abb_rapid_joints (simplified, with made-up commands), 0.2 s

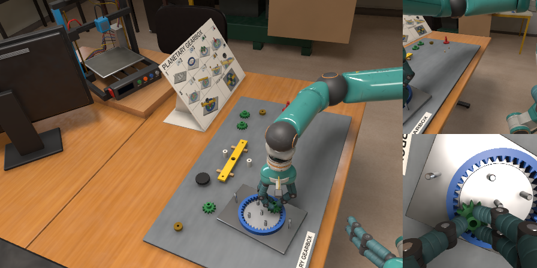R joints 107 35 -59 78 78 -97 64, 581 -18 802, 3 3 -100, 100 -1 3, 5, tips 0 -11 145, 12 11 147, -12 12 146. L joints 42 45 25 125 -58 89 -129, 374 170 958, -4 -96 -26, -100 5 -5, 126, tips 0 75 145, 12 -74 147, -12 -74 147. Torso joints 336. Base. Camera 634 577 1575, 15 -74 -65, -99 -10 -12
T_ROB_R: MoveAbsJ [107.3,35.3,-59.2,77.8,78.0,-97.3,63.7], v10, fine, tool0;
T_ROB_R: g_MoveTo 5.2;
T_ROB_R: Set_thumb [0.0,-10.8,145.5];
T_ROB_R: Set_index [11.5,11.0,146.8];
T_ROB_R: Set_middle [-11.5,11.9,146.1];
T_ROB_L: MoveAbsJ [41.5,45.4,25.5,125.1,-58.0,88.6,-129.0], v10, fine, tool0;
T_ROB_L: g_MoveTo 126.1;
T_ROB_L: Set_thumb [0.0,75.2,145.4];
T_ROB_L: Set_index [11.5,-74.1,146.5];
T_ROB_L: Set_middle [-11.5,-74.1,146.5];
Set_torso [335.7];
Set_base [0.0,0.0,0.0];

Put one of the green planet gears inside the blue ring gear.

T_ROB_R: MoveAbsJ [106.7,35.2,-59.4,77.9,77.6,-96.8,63.5], v40, fine, tool0;
T_ROB_R: g_MoveTo 0.0;
T_ROB_R: Set_thumb [0.0,-5.0,143.3];
T_ROB_R: Set_index [11.5,5.8,145.1];
T_ROB_R: Set_middle [-11.5,7.8,144.6];
